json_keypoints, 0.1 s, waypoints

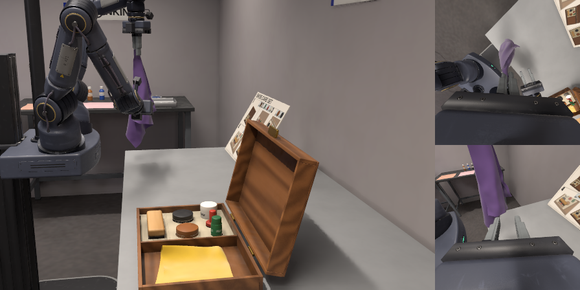R 353 -45 1075, 25 91 -34, 96 -27 0, 32. L 336 85 1293, 0 0 -100, 72 -70 0, 2. Base. Camera 323 -1784 1366, 17 96 -24, 98 -18 1
{"right": {"points": [322.3, -153.8, 1115.3, 327.7, -38.0, 1074.8, 377.7, -52.1, 1074.7]}, "left": {"points": [336.6, 84.4, 1413.4, 344.1, 77.1, 1293.4, 328.5, 92.3, 1293.4]}, "base": [0.0, 0.0, 0.000]}

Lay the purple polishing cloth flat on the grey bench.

{"right": {"points": [325.7, -151.6, 1116.7, 329.2, -36.2, 1075.0, 379.4, -49.4, 1074.9]}, "left": {"points": [336.8, 84.4, 1412.8, 343.8, 77.6, 1292.8, 329.2, 91.9, 1292.9]}, "base": [0.0, 0.3, 0.000]}
